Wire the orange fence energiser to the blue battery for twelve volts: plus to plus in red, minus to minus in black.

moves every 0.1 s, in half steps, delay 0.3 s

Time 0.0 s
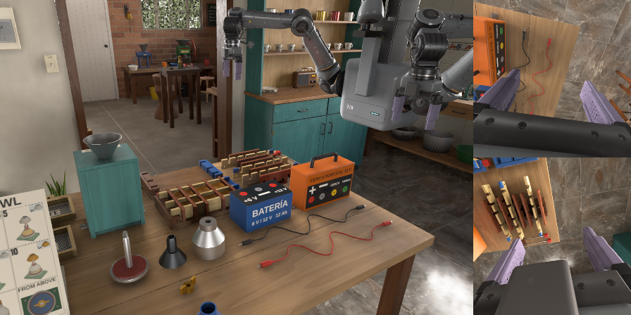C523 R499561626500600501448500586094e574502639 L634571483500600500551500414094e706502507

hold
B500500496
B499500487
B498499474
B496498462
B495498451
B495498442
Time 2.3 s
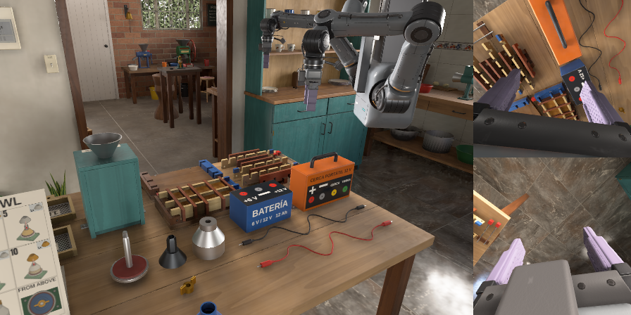C523 R546561727500600500510500599094e615502693 L568571532500600500489500401094e640502507

L509512493500502500460e513500499
L521524484500506500460e526502493
L538542474501516498460e533514474
L550556465504530495500
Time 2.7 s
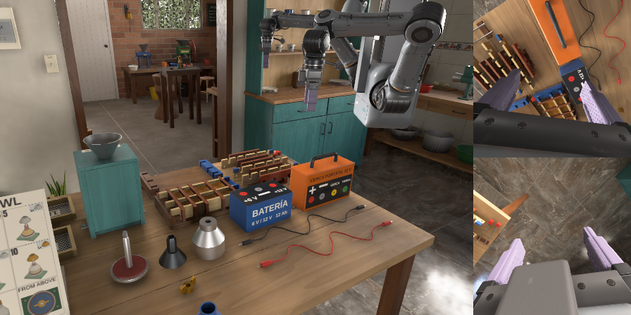C523 R546561727500600500510500599094e614502692 L568571532500600500489500401094e640502507

L553558462505544493460e539522470
L550554465505554493462e540508490
L548550469507558494500e533508491
L546548468507560492500
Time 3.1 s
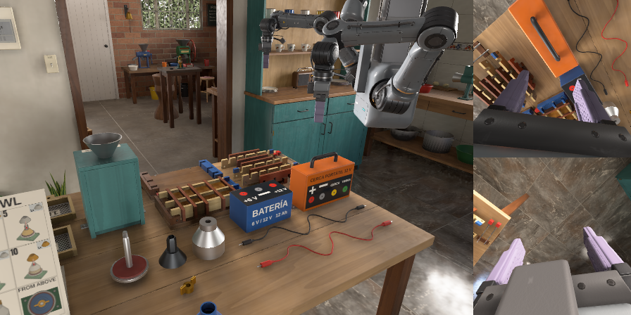C523 R546561727500600500510500599094e614502692 L577581525503600502472503404063e647505502

L546546468508560495500
L546544468508558495500
L546546470510558495500
L544546470512560496500
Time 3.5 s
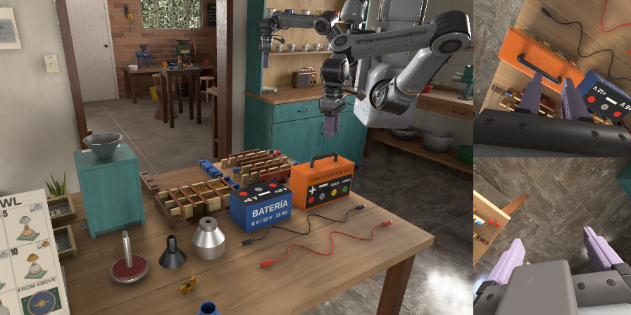C523 R546561727500600500510500599094e614502692 L588593518509599505433510426032e654508499

L544546470512560496500e514518486
L544546470512558496500
L546546470514558497500
L544544470514560497500
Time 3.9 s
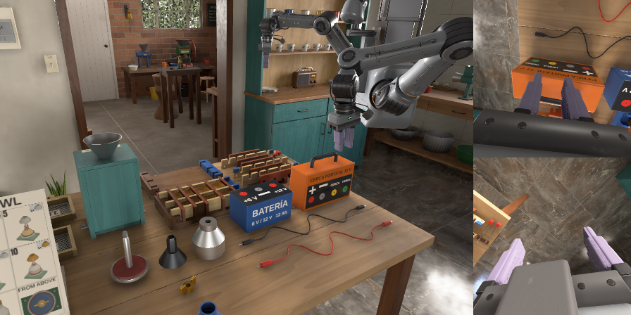C523 R546561727500600500510500599094e614502692 L599604511516598509407518469032e660513494

L544544470516560498500
L543546471518558498500
L540546473518558498500
L540546473518558498500
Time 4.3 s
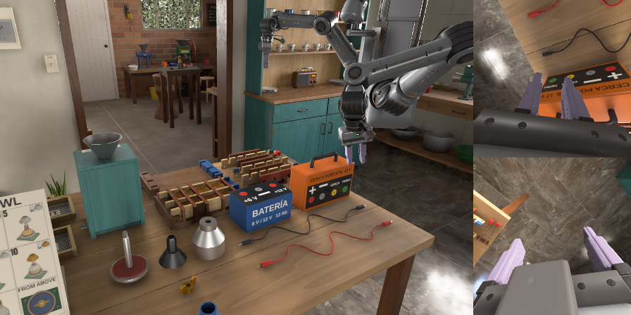C523 R546561727500600500510500599094e614502692 L608613505522597511403521509032e662514494

L539546472519556501500
L540546473521556502500
L540548475523558500500
L540552473523556500500
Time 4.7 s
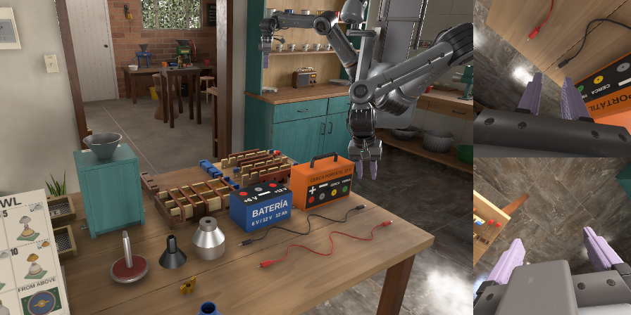C523 R546561727500600500510500599094e614502692 L617623499528595514417517552032e661515493

L544562470519546501500
L544566470514534503500
L533554476507520503500
L518536486
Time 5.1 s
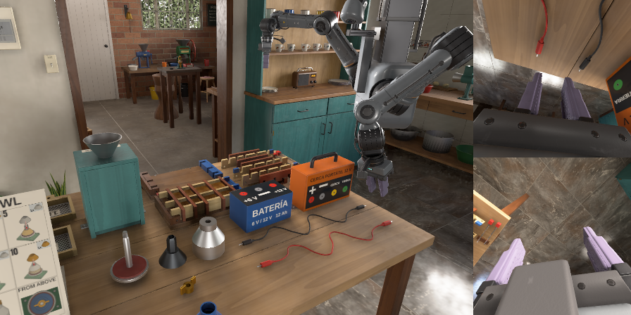C523 R546561727500600500510500599094e614502692 L626635492534592517445505584032e657517490

L509518493
hold
hold
hold
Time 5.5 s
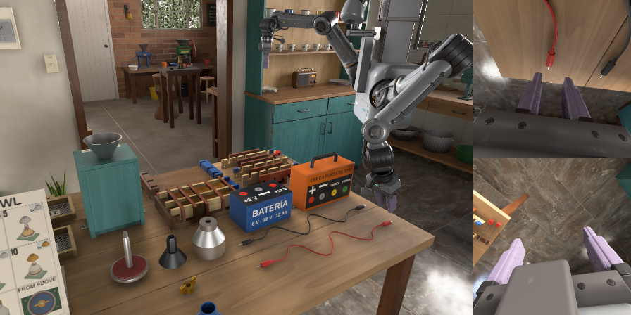C523 R546561727500600500510500599094e614502692 L632645488536592518456500590032e654522487

L505522498
L508546497
L507558498
L504558500
L501542498
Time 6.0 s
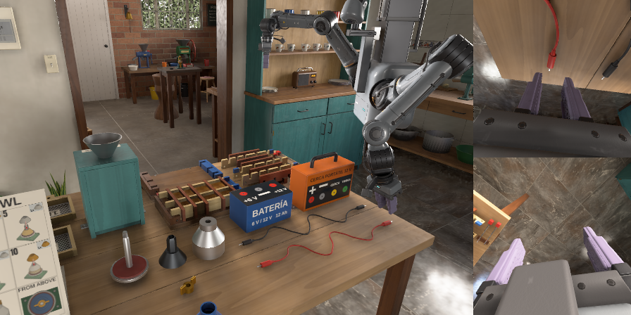C523 R546561727500600500510500599094e614502692 L633647488535592517456500590032e654523486

L500524500
L500510500
hold
hold
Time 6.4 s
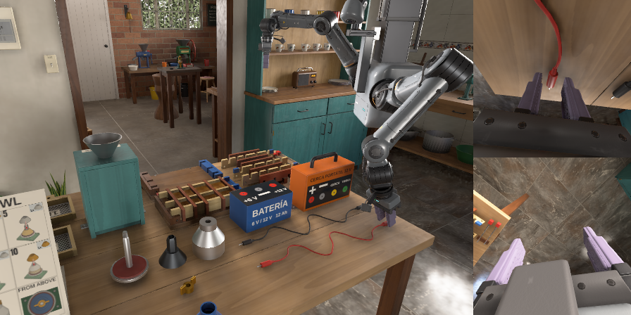C523 R546561727500600500510499599094e614502692 L634659487536592518456500590032e650532482

L500500500500500500468
hold
hold
hold
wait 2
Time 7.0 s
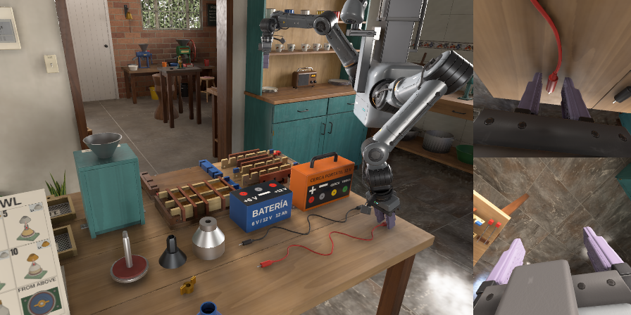C523 R546561727500600500510500599094e614502692 L634660487536592517456500590032e650533481

hold
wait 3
L498486499
L496468500
L488444504497492501500
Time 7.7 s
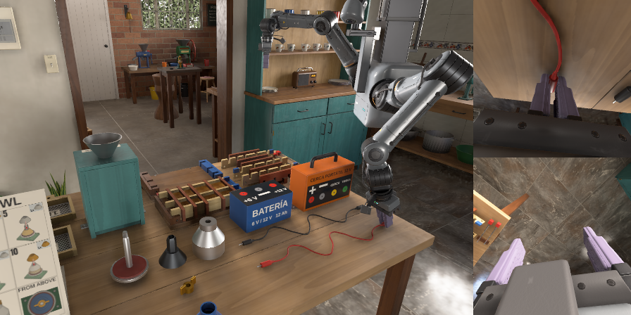C523 R546561727500600500510500599094e614502692 L634660487536592517456500590012e650533481

L479428509497482503500
L470430512494466504500
L466444515492452505500
L462458515493444508500
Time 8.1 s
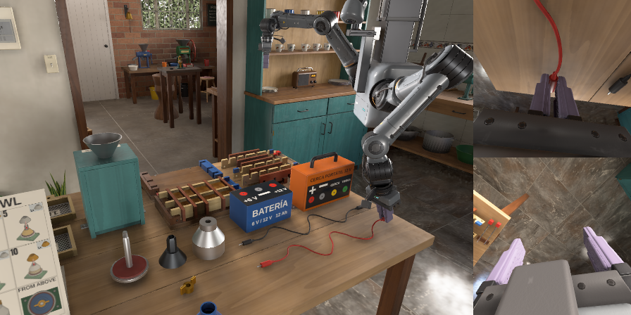C523 R546561727500600500510500599094e614502692 L632653488535592517454501589012e652528484

L459466517495442509500
L459472517495444507500
L457478518496444505500
L454482519500442504500
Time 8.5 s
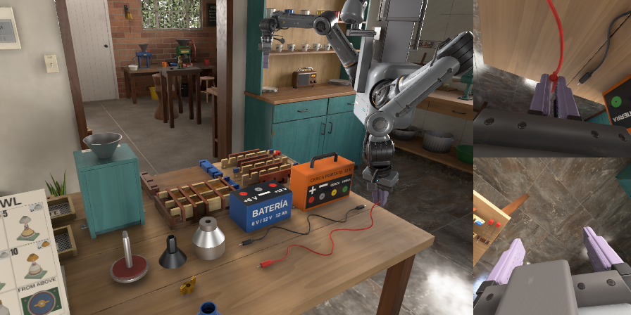C523 R546561727500600500510500599094e614502692 L625640491524595522427502569012e661521489

L452486518502440505500
L452490518503440503500
L452492518505442504500
L453494516507442505500
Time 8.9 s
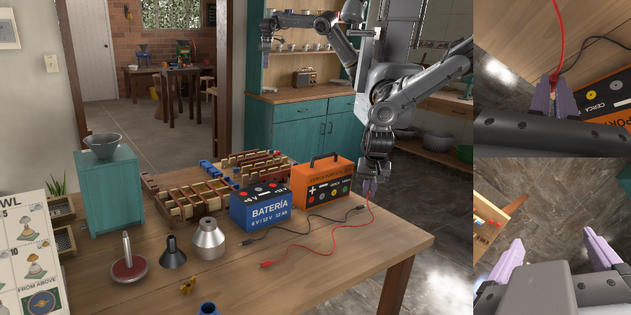C523 R546561727500600500510500599094e614502692 L615635495509596527405500531012e669522489

L455496517509442504500
L458498516512446502500
L458498514513452501500
L463500512508466501500
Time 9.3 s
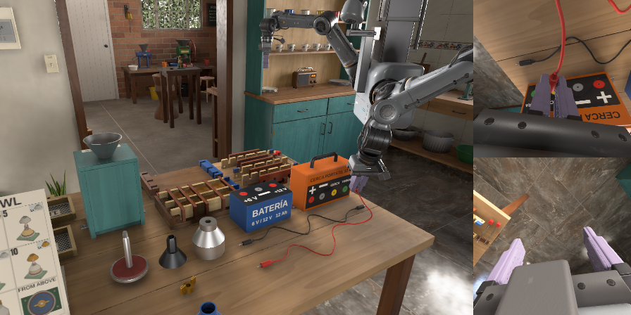C523 R546561727500600500510500599094e614502692 L605633499493595531401497487012e675527487

L471500508504480501500
L485500505
L496500500502498501500
L500500500
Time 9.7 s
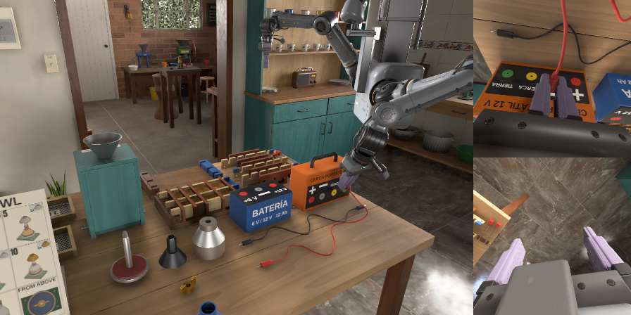C523 R546561727500600500510500599094e614502692 L596633502481592533412499453012e677533485

hold
L500502500
L491512496
L482526491
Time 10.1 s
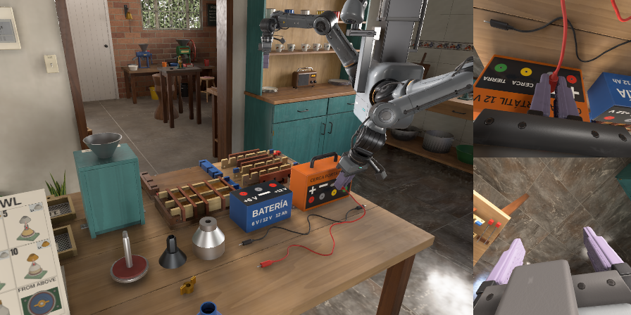C523 R546561727500600500510500599094e614502692 L594633502479592534414499450012e677534484

L466544487
L456558487
L452556490
L456546496498500499500
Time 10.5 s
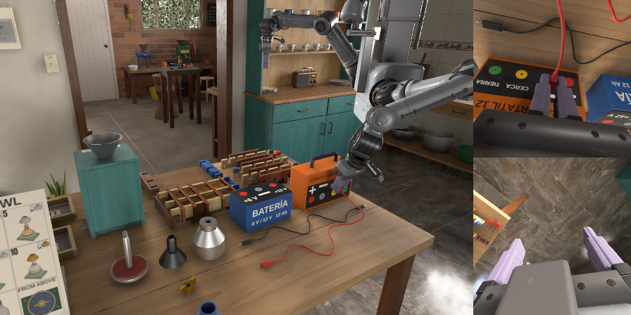C523 R546561727500600500510500599094e614502692 L591637501479592534414499450012e674536483

L464534504
L473524509
L480514512
L486506514
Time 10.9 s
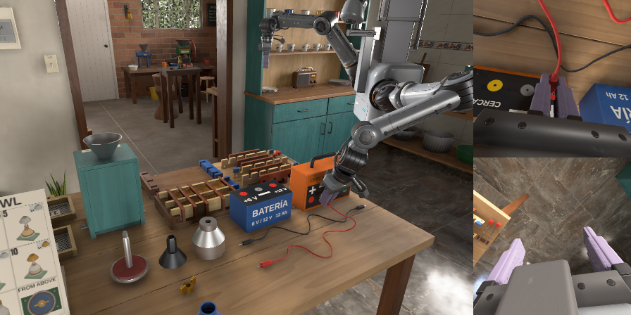C523 R546561727500600500510499599094e614502692 L580649500480592534413499450012e660546477

L488500515
L490500515
L488500519502500501500
L482500530505502504500
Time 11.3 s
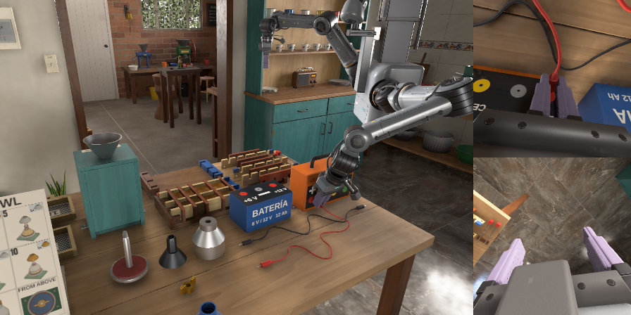C523 R546561727500600500510499599094e614502692 L577651503480592534413499450012e657549476

L478500535504502506500
L475498542506504507500
L479498537507502505500
L481500533
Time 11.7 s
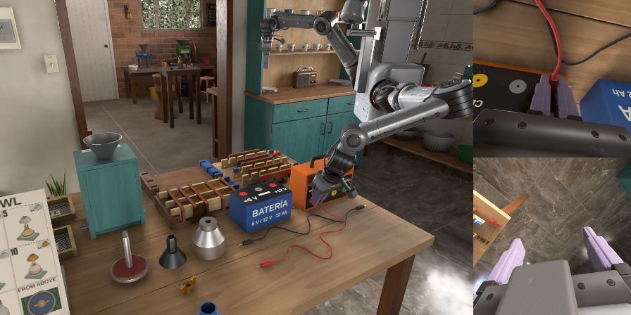C523 R546561726500600500510500599094e614502692 L576651506479592534413499450012e656550475

L488500519505502504500
L495502507504500501500
L496502505502500501500
hold
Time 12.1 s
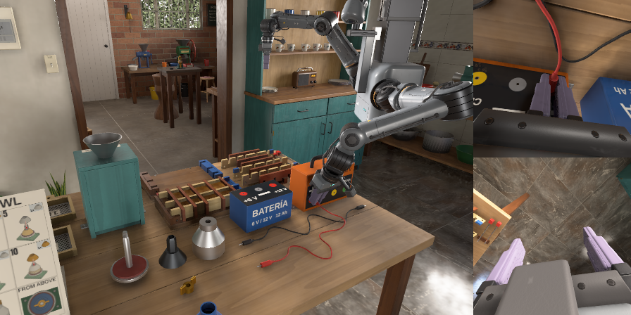C523 R546562726501600500510500599094e614502692 L575651506479592533413499450012e655551475

hold
L496500505502500501510
L499500502500500500508
hold
L501500498
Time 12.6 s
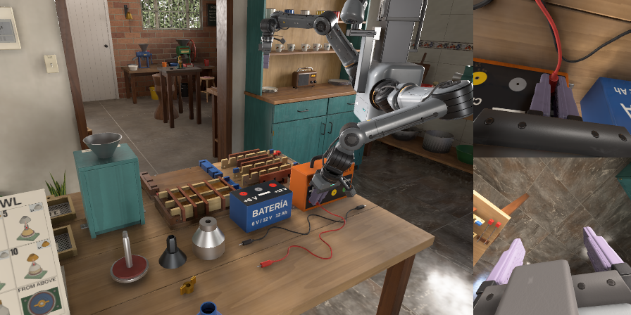C523 R546561727500600500510500599094e614502692 L575651506480592533413499450012e655551475

L508502486
L514504475
L518506470
L517506472
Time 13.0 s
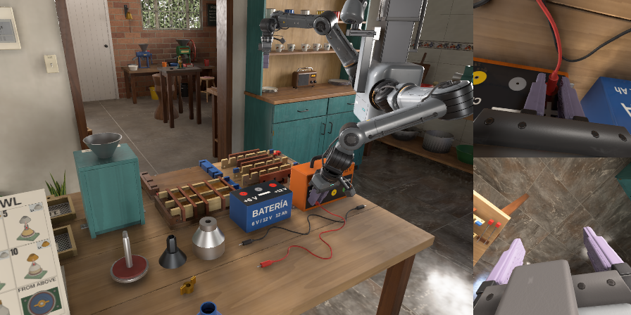C523 R546561727500600500510499599094e614502692 L575651506480592533413499450021e655551475

L511504483
hold
hold
L500500500500500500480
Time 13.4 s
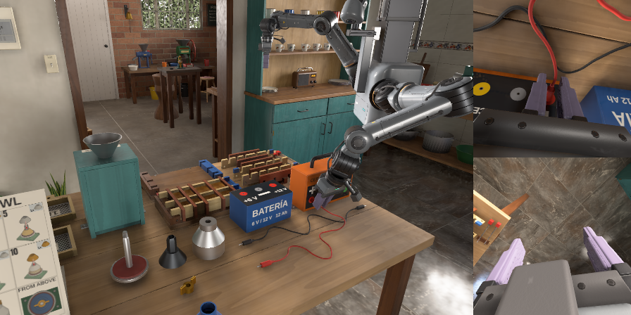C523 R546561727500600500510500599094e614502692 L579652501480592533413499450020e658548476

hold
hold
hold
hold
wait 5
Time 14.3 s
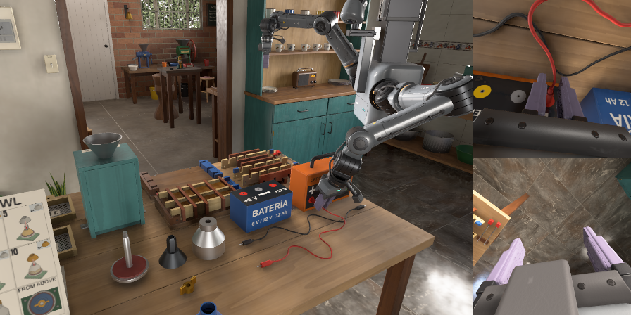C523 R546561727500600500510500599094e614502692 L579652500480592533413499450020e658548476

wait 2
L493500512502502501500
L486500525505502504500
L478498541508504507500
L471498553510506508500
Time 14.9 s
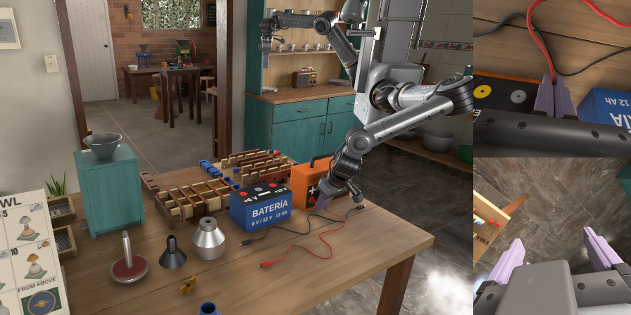C523 R546561727500600500510500599094e614502692 L579652500480592533413499450006e658548476

L470498555
L475498548510504506500
L486500527507502505500
L496500509504500501500
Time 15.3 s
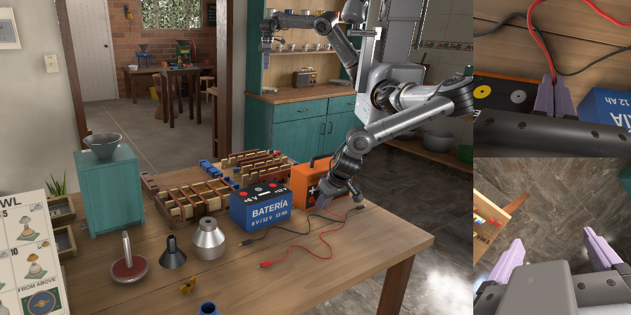C523 R546562725501600500510500599094e614502692 L579652500480592533413498450007e657549475

L498500506
L495500507504500501500
hold
hold
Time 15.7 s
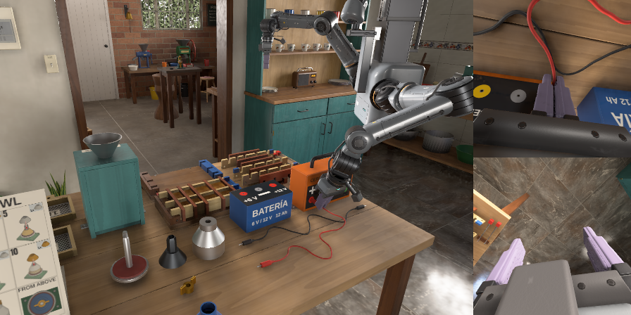C523 R546561726500600500510500599094e615502692 L579652500480592532413499450006e657548476

L499500502500500500500 B500500500
hold
hold
hold
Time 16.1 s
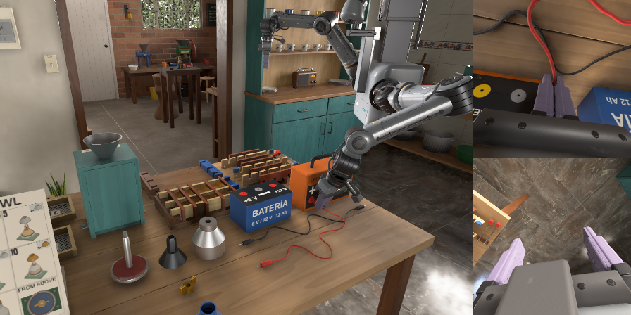C523 R546561727500600500510500599094e614502692 L579652500480592533413499450006e657548476

L499500504500500500525
hold
hold
hold
hold
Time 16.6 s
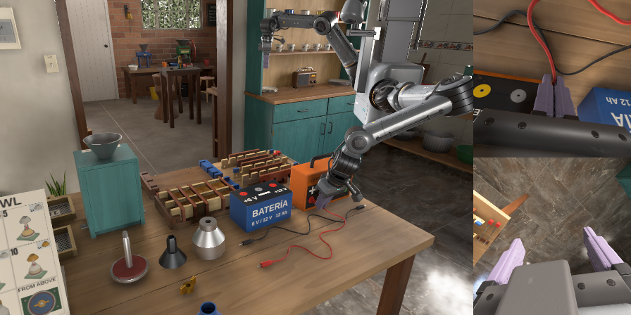C523 R546561727500600500510500599094e614502692 L579652500480592533413499450006e657548476

hold
hold
hold
hold
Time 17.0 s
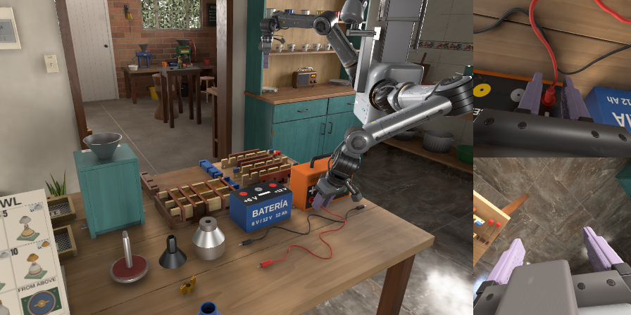C523 R546561727500600500510500599094e614502693 L578652501480592533413499450031e657548476

L502488494502500501500
L504474484501500503500
L497460463499502504500
L487452446495508507500
L471462435486520514500
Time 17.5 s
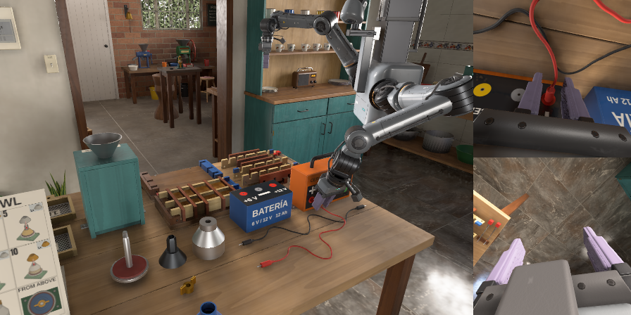C523 R546561727500600500510500599094e614502692 L579651500480592533413499450031e658547476

L460476436474532522500
L456488440469538525500
L455492444467540526500
L454494446467540526500
